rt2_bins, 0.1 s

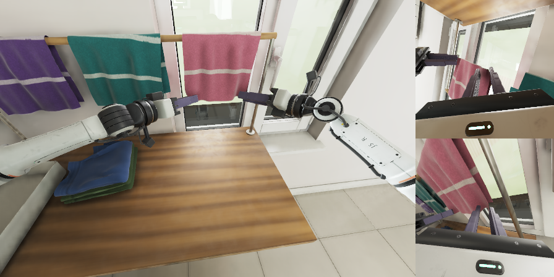R 685 -134 194, 69 69 -20, 48 -65 -59, 26. L 656 61 199, 78 -59 -21, 49 79 -37, 28. Base. Head 0 42. Camera 154 0 466, 74 0 -67, 0 -100 0

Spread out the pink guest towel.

0 128 128 127 128 130 128 215 128 128 128 128 128 128 220 128 128 128 128 128
